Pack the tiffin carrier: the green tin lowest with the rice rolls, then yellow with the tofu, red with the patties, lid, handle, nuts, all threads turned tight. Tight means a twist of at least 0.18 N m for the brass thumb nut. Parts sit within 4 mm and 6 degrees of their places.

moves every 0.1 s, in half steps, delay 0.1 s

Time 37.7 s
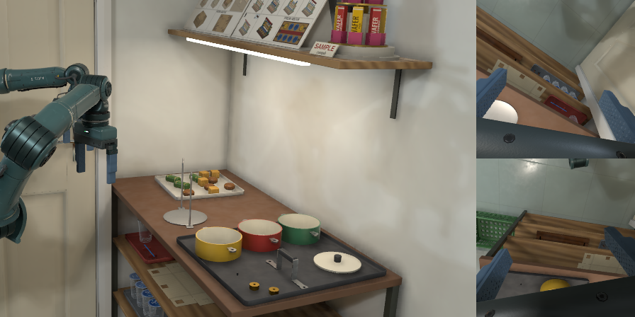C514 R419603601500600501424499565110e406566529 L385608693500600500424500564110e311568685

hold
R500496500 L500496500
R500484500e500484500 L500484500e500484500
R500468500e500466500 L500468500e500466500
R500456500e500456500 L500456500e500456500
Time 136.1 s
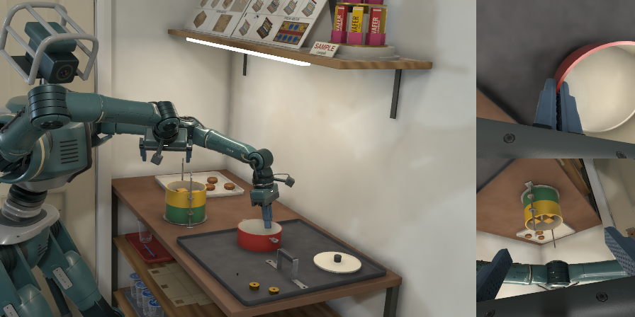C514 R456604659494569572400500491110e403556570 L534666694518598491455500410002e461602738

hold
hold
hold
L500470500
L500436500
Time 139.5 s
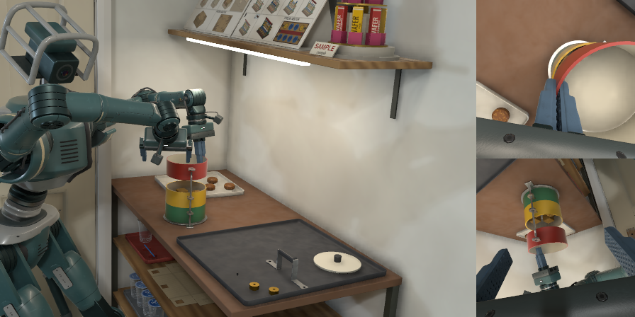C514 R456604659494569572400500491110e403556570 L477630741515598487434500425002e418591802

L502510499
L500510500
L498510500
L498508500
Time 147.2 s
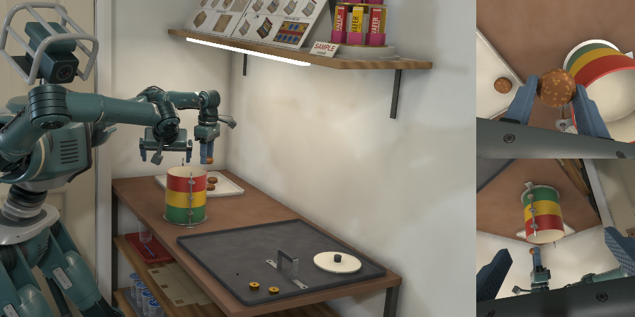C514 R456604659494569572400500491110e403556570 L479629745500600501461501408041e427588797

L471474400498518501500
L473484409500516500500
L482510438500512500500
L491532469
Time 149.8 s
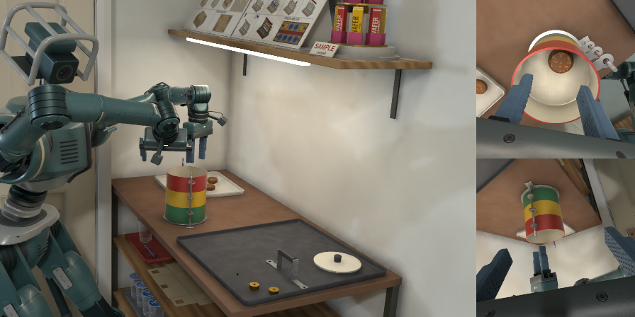C514 R456604658494569572400500491110e403556570 L473620730499600500451500413053e434583791

L508526595502494507500
L510550603502494507500
L510550603502494507500
L508550601503494505500
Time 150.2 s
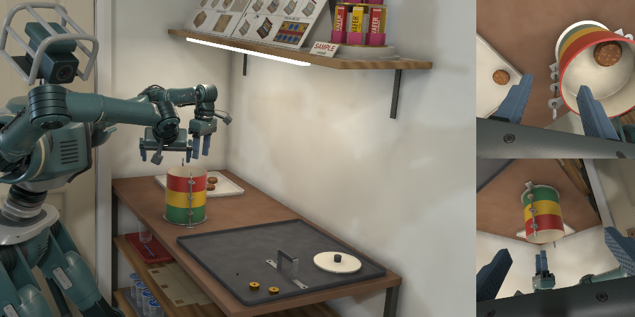C514 R456604659494569572400500491110e403556570 L475628751494600501455498411053e424589799

L508550601505494505500
L510550603504494507500
L510548603504494507500
L508548601503492505500
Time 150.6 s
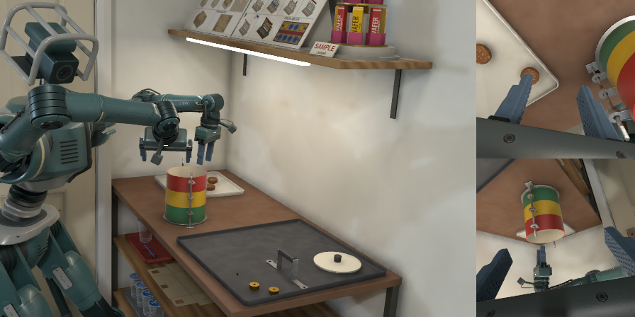C514 R456604659494569572400500491110e403556570 L477639774488599504459498409053e416593803

L508548601503492505500
L508548601505494505500
L511550599505494505500
L509550597505494505500e507500498
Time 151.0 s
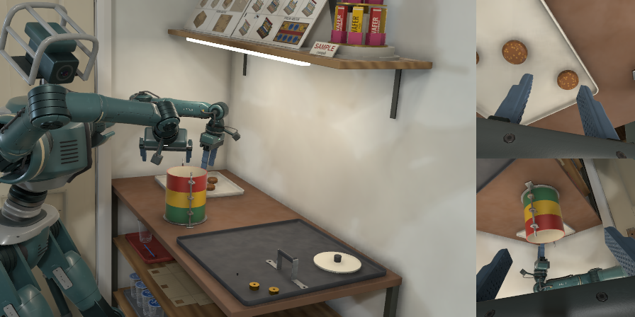C514 R456604659494569572400500491110e403556570 L479649796484599505464499407053e414595804

L508552586503496505500e511500497
L507552557e513504497
L504550528502498500500e511508498
L502530507e504504499
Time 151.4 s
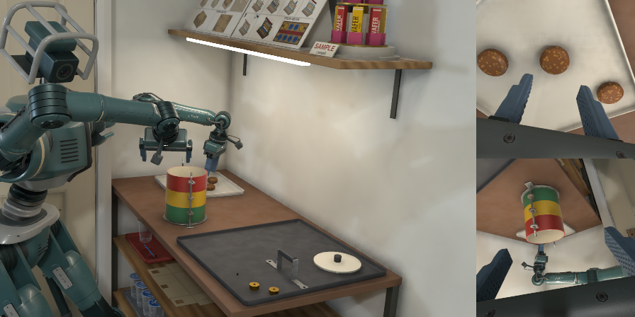C514 R456604659494569572400500491110e403555570 L480660809481598506466499406053e417596803

L502510500e502500500
Le500498500
hold
L500504498
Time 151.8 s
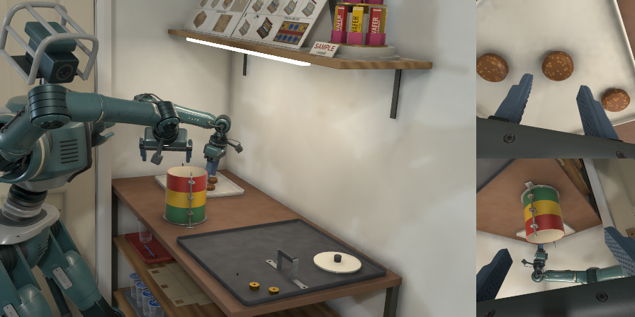C514 R456604659494569572400500491110e403555570 L481662809481598506467500406053e417596803

L500526498
L500548498
L500554500
L500548500
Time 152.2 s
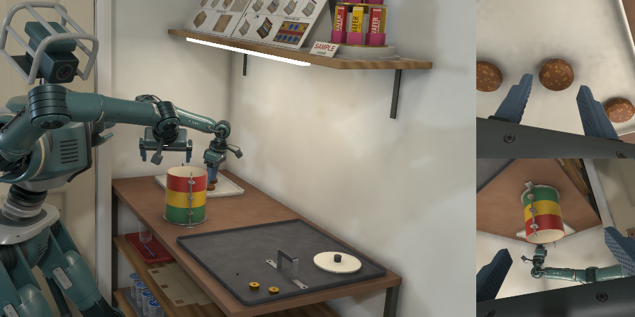C514 R456604659494569572400500491110e403555570 L481670809481598507466500406053e419597802

L500528500
L500510500
hold
L500500500500500500497
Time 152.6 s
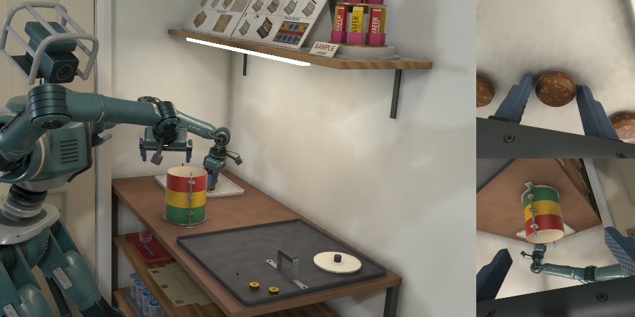C514 R456604659494569572400500491110e403555570 L481674809481598506466500406053e419598802

hold
L500500500500500500497
hold
L500500500500500500497
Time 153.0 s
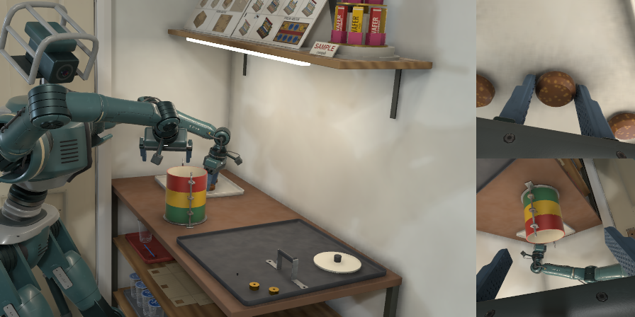C514 R456604659494569572400500491110e403555570 L481674809481598506466500406047e419598802

hold
L500500500500500500497
hold
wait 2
L500466500
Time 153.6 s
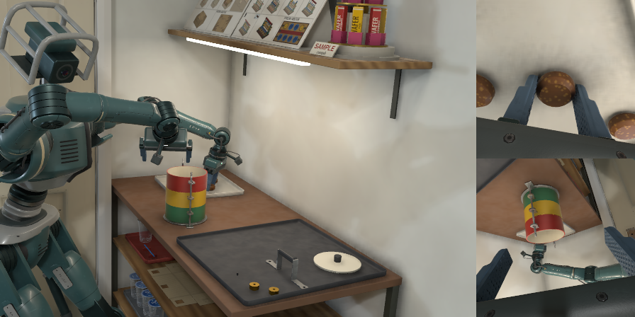C514 R456604659494569572400500491110e403555570 L481674809481598506466500406042e419598802

L500432500
L500406500
L500394500
L500386498
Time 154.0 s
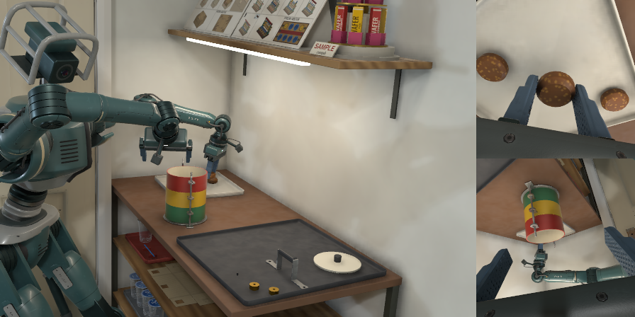C514 R456604659494569572400500491110e403555570 L481655809481598506467500406042e416595803

L499386496
L494390482500502500500
L490400465
L487428454502504500500
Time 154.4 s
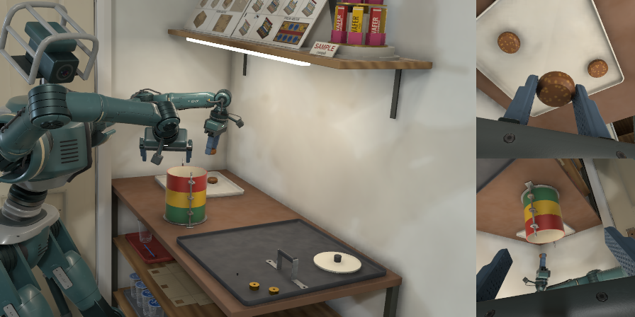C514 R456604659494569572400500491110e403555570 L479632805482598506466500406042e416592803

Re498500500 L485454445e498484500
L483468442500504502500e494474499
L478476429500506502500e494480501
L471486407500506500500e498488500
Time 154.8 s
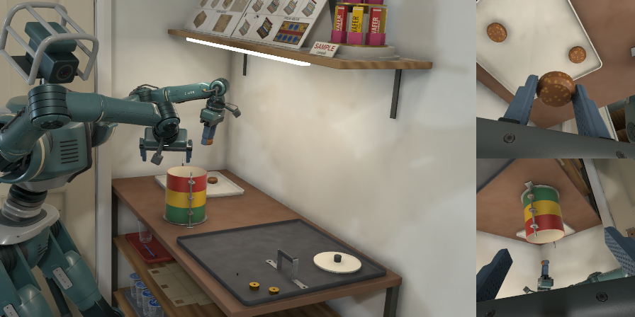C514 R456604659494569572400500491110e403555570 L476624792482598508462501407042e415588804

L466496393498506500500
L467498391498508501500
L467500391500508502500
L469500390500508500500
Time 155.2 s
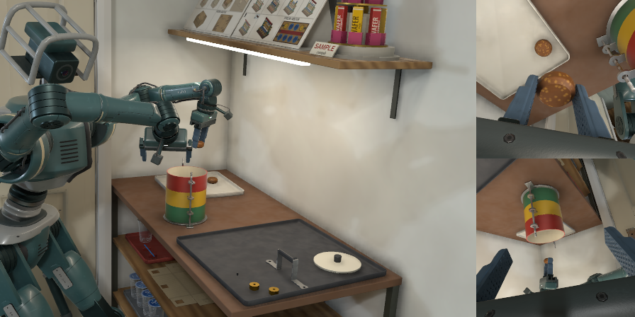C514 R456604659494569572400500491110e403555570 L468623769482598509457501410042e416587803

L469500390498506500500
L467502389498506501500e537470476
L467502389498508501500e543464469
L469504390498508500500e548466462
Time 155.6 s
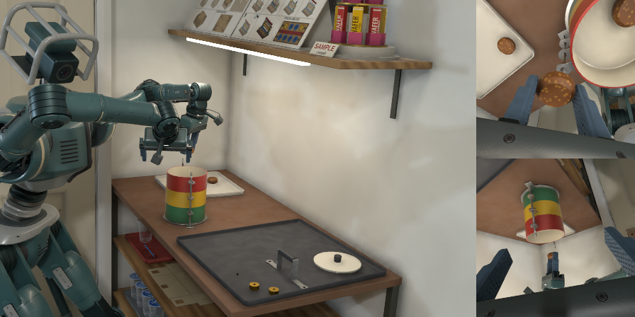C514 R456604659494569572400500491110e403555570 L461623746483598511452501412042e424581798

L477530416498506500500e540486471
L487566454e524506485
L496584483e511518497
L499582494
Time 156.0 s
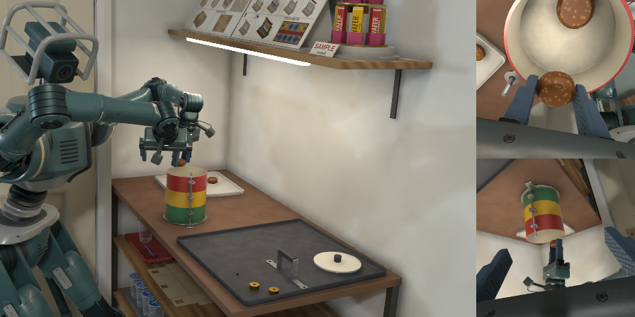C514 R456604659494569572400500491110e403555570 L458635734483598511450501413042e430580793

L500566498
L500550498498500500507
L500530500
L500512500
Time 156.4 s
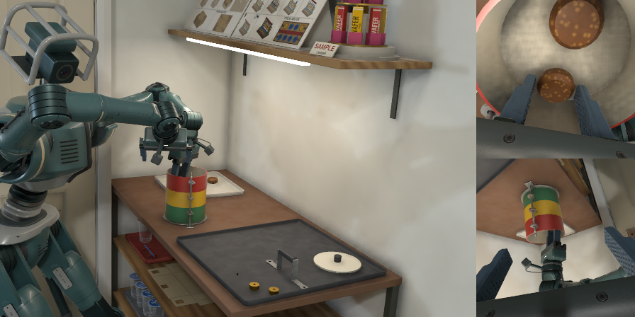C514 R456604659494569572400500491110e403555570 L458646734483598510450500413049e431584793

hold
hold
hold
L500468500
L502432500500500500504
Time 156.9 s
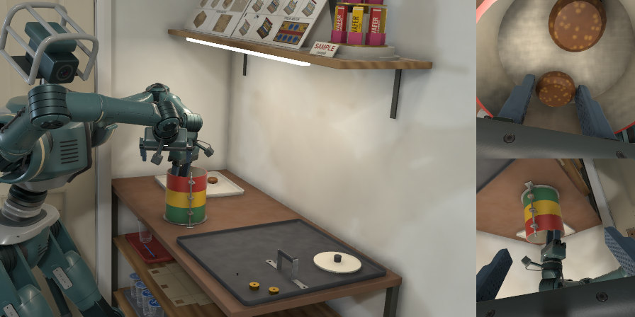C514 R456604659494569572400500491110e403556570 L458644734483598510450500414049e431583794

L505408505
L509400515502496500500
L524414539502488499500e482478508
L542438564501480494500
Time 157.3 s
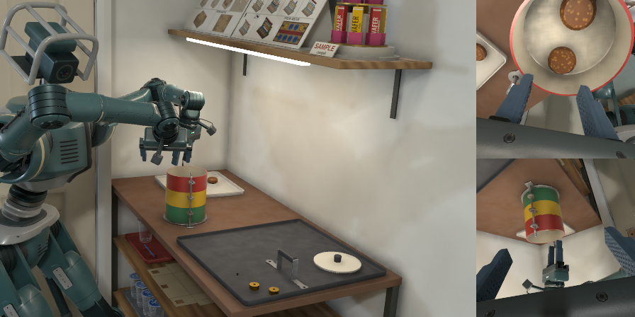C514 R456604658494569572400500491110e403555570 L461624738484598510453501412053e428579794

L552478583501476494500
L558508592502472492500
L559528595502472492500
L555532594502472492500
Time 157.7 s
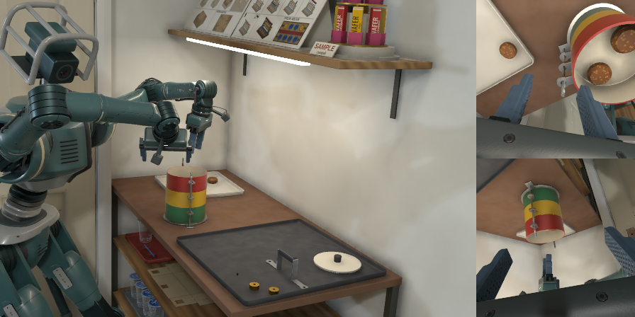C514 R456604659494569572400500491110e403555570 L472623756487599507472503404053e422583799

L551534597502472492500
L546534600502472492500
L537536602502470492500
L530536604500470492500
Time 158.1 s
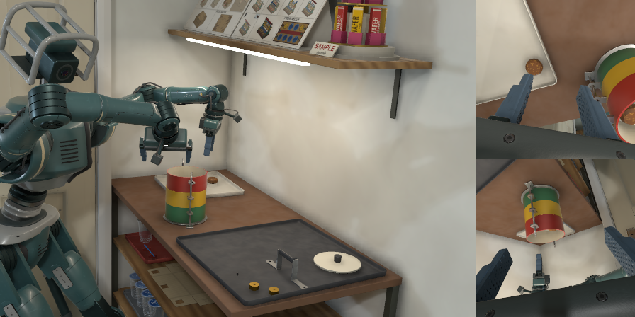C514 R456604659494569572400500491110e403555570 L482630777490599505493504400053e418587802

L521536606500472492500
L513534608500472492500
L505534606502470492500
L499534607499470494500
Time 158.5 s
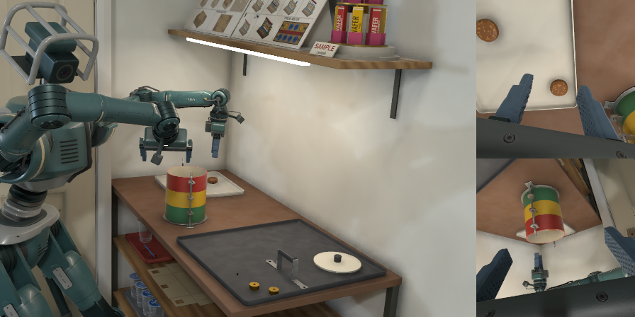C514 R456604659494569572400500491110e403555570 L485637800495600503515503401053e413591804

L494532608499472494500
L490534607499472494500
L490542599499474494500
L492552584499478496500
